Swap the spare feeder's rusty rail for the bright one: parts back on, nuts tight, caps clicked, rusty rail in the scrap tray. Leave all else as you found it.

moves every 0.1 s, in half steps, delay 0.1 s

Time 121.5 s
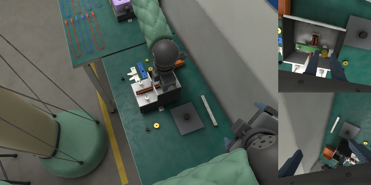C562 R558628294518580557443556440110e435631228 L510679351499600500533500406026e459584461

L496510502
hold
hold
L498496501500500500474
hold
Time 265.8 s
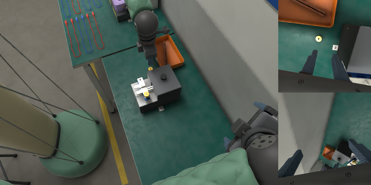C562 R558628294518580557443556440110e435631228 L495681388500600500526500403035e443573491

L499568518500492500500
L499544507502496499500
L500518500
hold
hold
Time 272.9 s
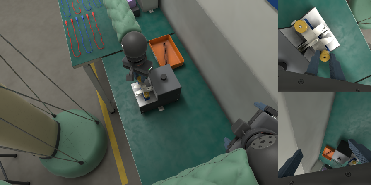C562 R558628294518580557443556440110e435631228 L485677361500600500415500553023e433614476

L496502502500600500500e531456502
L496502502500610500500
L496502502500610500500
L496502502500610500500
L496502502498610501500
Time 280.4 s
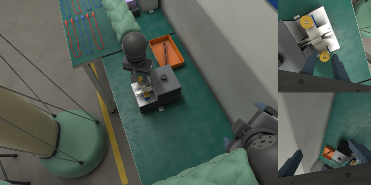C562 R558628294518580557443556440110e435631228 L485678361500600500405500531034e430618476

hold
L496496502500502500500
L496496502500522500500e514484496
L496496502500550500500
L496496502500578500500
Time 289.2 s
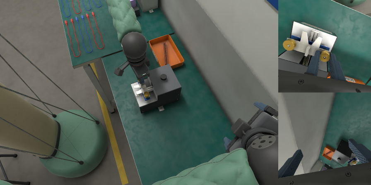C562 R558628294518580557443556440110e435631228 L485678361500600500465500593022e437607478

L496498502500608500500
L496498502500608500500e530456494
L496498502500610500500
L496498502500608500500
L496498502500610500500
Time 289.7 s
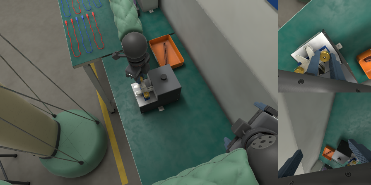C562 R558628294518580557443556440110e435631228 L485678361500600500557500582022e444596478

L497498503500608500500e528458488
L497498503500608500500
L497498503500610500500
L497498503500608500500
L497498503500608500500
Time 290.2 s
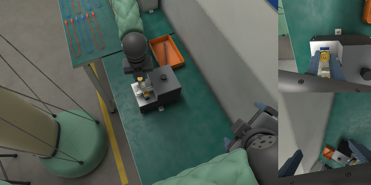C562 R558628294518580557443556440110e435631228 L485678361500600500600500498022e449585477

L497498503500610500500e524460485
L497498503500608500500
L497498503500608500500
L499498503500608500500
L499498503500612500500
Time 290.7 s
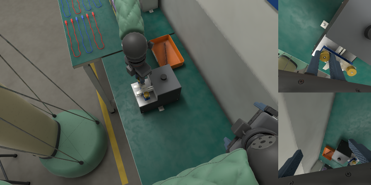C562 R558628294518580557443556440110e435631228 L485678361499600500556500417022e454575474

L499498503499612498500e522462480
L499498503499610498500
L499498503500608500500
L499498503500604500500
L498498501500590500500
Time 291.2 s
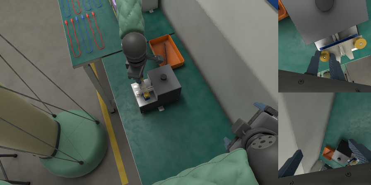C562 R558628294518580557443556440110e435631228 L485678362500600500462500407022e459565471

L498498501500566500500
L498498501500536500500
hold
hold
L498498501500500500513
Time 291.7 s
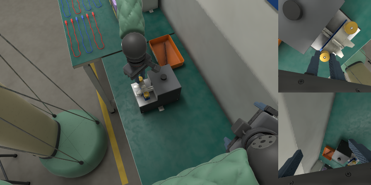C562 R558628294518580557443556440110e435631228 L485678362500600500430500429022e461561469

hold
hold
hold
L496498502500498500500
L497498503499476498500
L497498503499446498500e494522502
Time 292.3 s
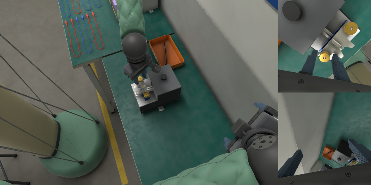C562 R558628294518580557443556440110e435631228 L485679361500600501430500429035e461561469

L497498503500414500500
L498496501500394500500
L496498502500386500500e486542508
L498496501500384500500
L498498501500382500500
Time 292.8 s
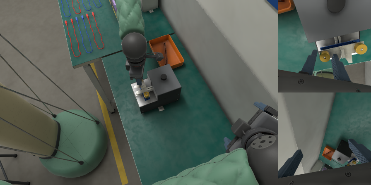C562 R558628294518580557443556440110e435631228 L485679362500600501497501400035e458568472

L498498501499382498500
L497498503499380498500e483542507
L496498502500382500500
L498498501500384500500
L498498501500382500500
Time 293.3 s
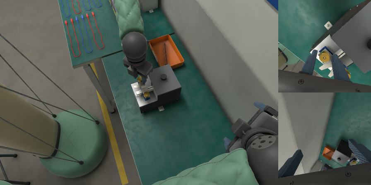C562 R558628294518580557443556440110e435631228 L485678362500600500586500448035e453578475

L496498502500384500500
L496498502500382500500e481542502
L496498502499382498500
L499496503502382499500
L498498501502384499500
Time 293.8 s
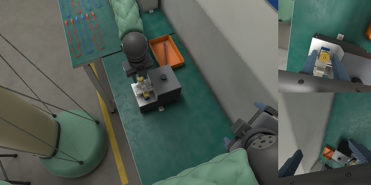C562 R558628294518580557443556440110e435631228 L485678361500600499587501549035e447589478

L498498501500380500500
L496498502499382498500e479546496
L496498502500382500500
L498498501500382500500
L499498503500382500500
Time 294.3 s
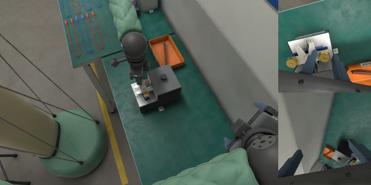C562 R558628294518580557443556440110e435631228 L485678361500600500501500600035e440601478

L498498501502384499500e477546488
L498498501502382499500
L498498501500394500500
L496498502499412498500
L496498502500446500500
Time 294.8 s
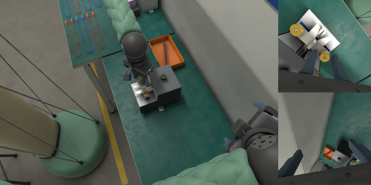C562 R558628294518580557443556440110e435631228 L485678361500600500415500553035e433614477

L498498501500476500500
hold
L499496503
L499496503500502500465
hold
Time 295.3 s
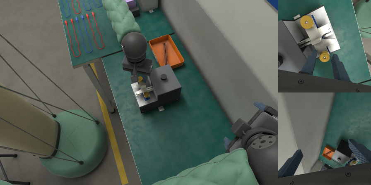C562 R558628294518580557443556440110e435631228 L485678361500600500405500530035e431617476

hold
hold
L496498502499502498500
L496498502499522498500
L496498502500550500500
L498498501500578500500e529462501
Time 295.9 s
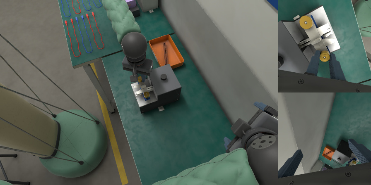C562 R558628294518580557443556440110e435631228 L485678362500600500407500536023e431616476

L498498501500598500500
L496498502500606500500
L496498502500608500500
L496498502500608500500e532454499
L496498502500608500500
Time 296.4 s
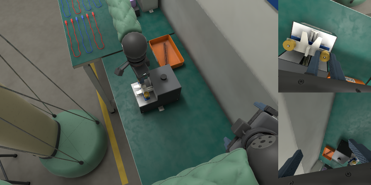C562 R558628294518580557443556440110e435631228 L485678361500600500465500594023e438606478

L496498502500610500500
L496498502500608500500
L496498502500608500500e527458493
L496498502500608500500
L496498502500608500500
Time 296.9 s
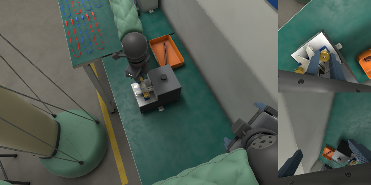C562 R558628294518580557443556440110e435631228 L485678361500600500558500582023e445594478

L496498502500608500500
L497498503500608500500
L497498503500608500500e525460487
L497498503500608500500
L497498503500610500500
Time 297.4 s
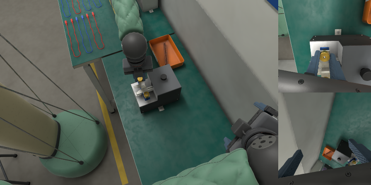C562 R558628294518580557443556440110e435631228 L485678361500600500600500499023e450584476

L497498503500610500500
L497498503500610500500
L497498503500608500500e524464479
L499498503500610500500
L499498503500608500500
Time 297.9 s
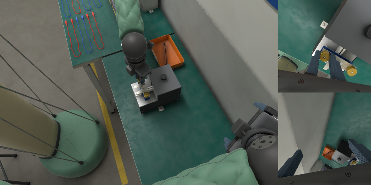C562 R558628294518580557443556440110e435631228 L485678361500600500554500416023e455574474

L499498503500608500500
L499498503500608500500
L499498503500608500500e520466476
L499498503500596500500
L498498501500580500500
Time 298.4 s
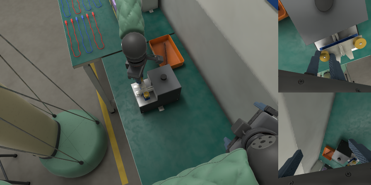C562 R558628294518580557443556440110e435631228 L485678362500600500462500408023e459564471

L498498501500552500500
hold
hold
hold
L498498501500500500512
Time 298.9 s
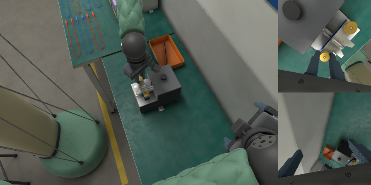C562 R558628294518580557443556440110e435631228 L485678362500600500429500429023e461560469

hold
hold
hold
L496498502500488500500
L497498503500460500500
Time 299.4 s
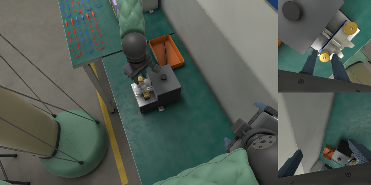C562 R558628294518580557443556440110e435631228 L485679361500600500430500429035e461560469

L497498503500428500500
L497498503500400500500
L498498501499386498500e488540507
L498498501500380500500
L498496501500378500500
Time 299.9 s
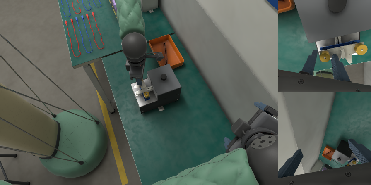C562 R558628294518580557443556440110e435631228 L485679362500600500499500400035e458567472

L496498502500378500500
L496498502502378499500
L497498503500376500500e483544505
L498498501499378498500
L498498501499378498500
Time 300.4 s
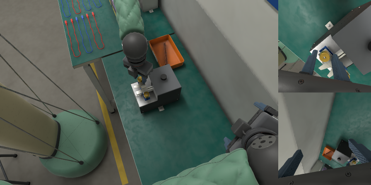C562 R558628294518580557443556440110e435631228 L485679362499600500588501453035e453578475

L496498502500380500500
L499498503500376500500
L496498502500376500500e480544500
L496498502500380500500
L498498501500380500500
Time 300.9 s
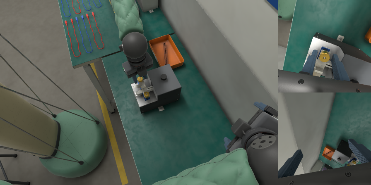C562 R558628294518580557443556440110e435631228 L485678361499600500583501556035e447589478

L498500501502378499500
L498498501502376499500
L498498501499378498500e478546494
L496498502499378498500
L498496501500380500500
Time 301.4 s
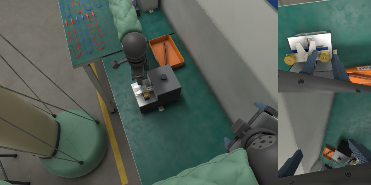C562 R558628294518580557443556440110e435631228 L485679361500600499489501599035e440601478

L498498501500378500500
L499498503502378499500
L496498502502386499500e476546484
L496498502500398500500
L498498501500426500500
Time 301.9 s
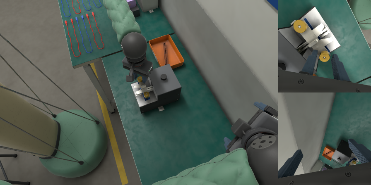C562 R558628294518580557443556440110e435631228 L485678361500600500408500540035e432614476

L497500503500462500500
hold
L499498503
hold
L498496501500500500500
L496498502500500500466
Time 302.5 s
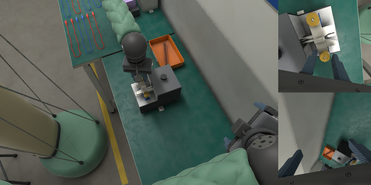C562 R558628294518580557443556440110e435631228 L485679362500600500401500516035e430618475

hold
hold
hold
hold
L498496501500522500500
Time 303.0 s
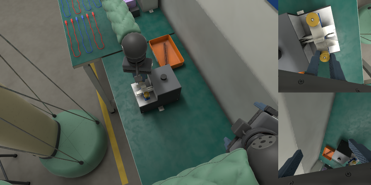C562 R558628294518580557443556440110e435631228 L485679361500600500401500516022e430618475

L498496501500550500500
L498496501500578500500
L498496501500596500500e533454506
L496496502500606500500
L496496502500606500500
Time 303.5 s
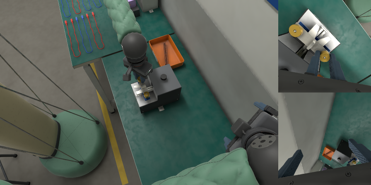C562 R558628294518580557443556440110e435631228 L485679361500600500427500568022e434612477

L496496502500608500500
L496496502500608500500e532454499
L496496502500606500500
L496496502498606501500
L496496502498608501500
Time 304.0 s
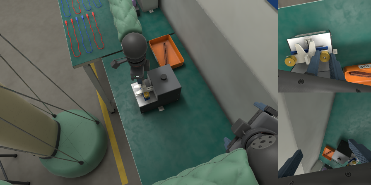C562 R558628294518580557443556440110e435631228 L485679361500600500513500599022e441600478

L496496502500610500500
L496496502500606500500e528458490
L496496502500606500500
L496496502500608500500
L497496503500608500500
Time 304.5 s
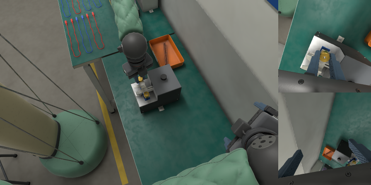C562 R558628294518580557443556440110e435631228 L485679361500600500589500546022e447590477

L497496503500608500500
L497496503500606500500e524460485
L497496503500606500500
L497496503500608500500
L497496503500604500500
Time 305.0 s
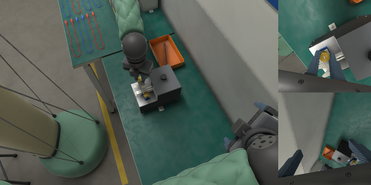C562 R558628294518580557443556440110e435631228 L485679361500600500588500453022e452579476

L497496503500598500500
L497496503500588500500
L499496503500572500500e518476481
L499496503500562500500
L499496503500560500500
